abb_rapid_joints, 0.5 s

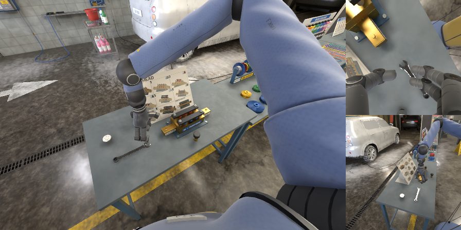R joints 110 17 -117 121 -64 9 33, 577 5 108, -4 -2 -100, -92 38 3, 29, tips 0 -27 158, 15 25 160, -15 25 160. Torso joints 720. Base. Head -15 46. Camera 135 -25 696, 67 -18 -72, -26 -97 0
MoveAbsJ [110.0,17.4,-116.7,121.5,-63.8,8.6,33.5], vmax, fine, tool0;
g_MoveTo 29.2;
Set_thumb [0.0,-26.9,158.3];
Set_index [15.2,24.9,160.1];
Set_middle [-15.2,24.7,160.2];
Set_torso [719.8];
Set_base [0.0,0.0,0.0];
Set_head [-14.9,46.2];

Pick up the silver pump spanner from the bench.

MoveAbsJ [108.5,8.8,-117.6,117.5,-59.9,9.6,1.4], vmax, fine, tool0;
Set_thumb [0.0,-26.8,158.3];
Set_index [15.2,24.7,159.4];
Set_middle [-15.2,25.4,159.5];
